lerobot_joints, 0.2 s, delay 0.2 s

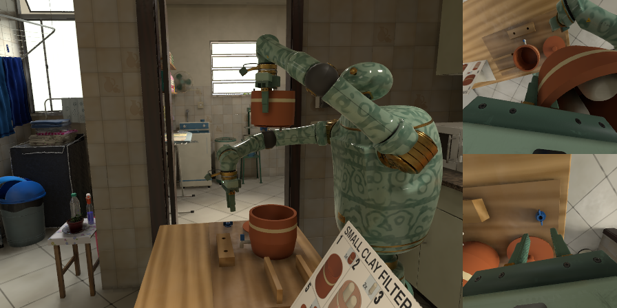R joints 91 33 -92 84 -124 101 10, 542 -181 93, -5 2 -100, 17 -99 -3, 42. L joints 139 -7 -84 55 -120 150 -20, 420 -58 491, 3 5 -100, -48 -88 -5, 10. Torso joints 301. Base. Camera 635 1065 540, -8 -98 -18, -100 8 -2
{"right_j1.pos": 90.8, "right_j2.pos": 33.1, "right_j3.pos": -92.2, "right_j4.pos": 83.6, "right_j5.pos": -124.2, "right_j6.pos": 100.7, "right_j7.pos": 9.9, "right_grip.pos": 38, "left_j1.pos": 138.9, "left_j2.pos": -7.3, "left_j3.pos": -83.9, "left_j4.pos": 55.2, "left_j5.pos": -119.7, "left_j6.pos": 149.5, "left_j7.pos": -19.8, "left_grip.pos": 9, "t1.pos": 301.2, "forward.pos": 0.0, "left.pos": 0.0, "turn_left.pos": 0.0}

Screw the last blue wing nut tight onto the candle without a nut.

{"right_j1.pos": 91.4, "right_j2.pos": 33.0, "right_j3.pos": -92.8, "right_j4.pos": 83.6, "right_j5.pos": -126.3, "right_j6.pos": 99.5, "right_j7.pos": 10.5, "right_grip.pos": 38, "left_j1.pos": 138.5, "left_j2.pos": -6.8, "left_j3.pos": -82.7, "left_j4.pos": 54.8, "left_j5.pos": -119.1, "left_j6.pos": 149.4, "left_j7.pos": -19.4, "left_grip.pos": 0, "t1.pos": 301.6, "forward.pos": 0.0, "left.pos": 0.0, "turn_left.pos": 0.0}
